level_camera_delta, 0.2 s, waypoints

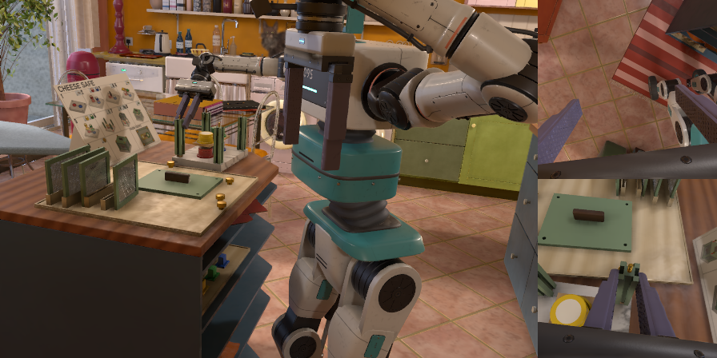R -269 359 1595, -25 70 -67, -94 0 35, 24. L 69 185 706, 0 100 0, -35 0 94, 128. Base. Camera 1356, 2 32 95, 100 -5 0

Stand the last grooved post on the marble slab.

R501512502501500499491 L500500500 B500500500
